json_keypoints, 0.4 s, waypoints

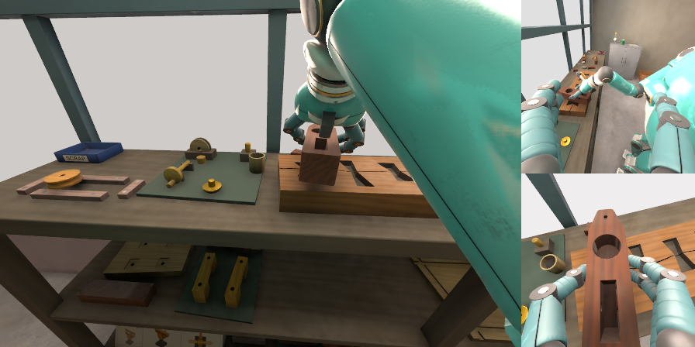R 526 138 114, 69 21 -69, 28 -96 -2, 49, tips 0 -34 145, 12 33 146, -12 33 146. L 234 307 379, 48 -85 -22, -87 -50 5, 126, tips 0 75 145, 12 -74 147, -12 -74 147. Base. Head 33 28. Camera 184 50 223, 74 48 -47, 54 -84 0
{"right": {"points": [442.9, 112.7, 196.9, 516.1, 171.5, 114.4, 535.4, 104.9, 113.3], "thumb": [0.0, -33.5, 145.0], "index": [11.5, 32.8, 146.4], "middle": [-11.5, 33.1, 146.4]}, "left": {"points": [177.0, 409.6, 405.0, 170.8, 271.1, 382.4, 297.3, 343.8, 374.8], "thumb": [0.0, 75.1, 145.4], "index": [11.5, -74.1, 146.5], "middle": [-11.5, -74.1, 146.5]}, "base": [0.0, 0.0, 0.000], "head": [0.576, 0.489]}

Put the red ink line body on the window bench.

{"right": {"points": [448.8, 114.7, 171.8, 524.9, 166.2, 89.9, 539.8, 113.7, 89.0], "thumb": [0.0, -6.8, 136.3], "index": [11.5, 10.9, 140.5], "middle": [-11.5, 10.3, 140.5]}, "left": {"points": [176.3, 409.3, 405.8, 170.0, 270.9, 382.7, 296.6, 343.5, 375.1]}, "base": [0.0, -0.1, 0.000], "head": [0.573, 0.489]}
